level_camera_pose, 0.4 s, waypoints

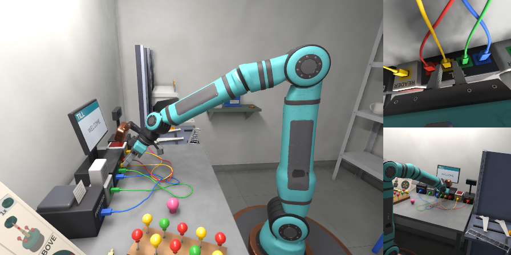R -271 431 743, -63 77 -8, 12 0 -99, 26. Camera 1249, 1 34 94, 100 -3 0
R432608436437577492512500401026

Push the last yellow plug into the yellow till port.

R444592437436576492513500401026
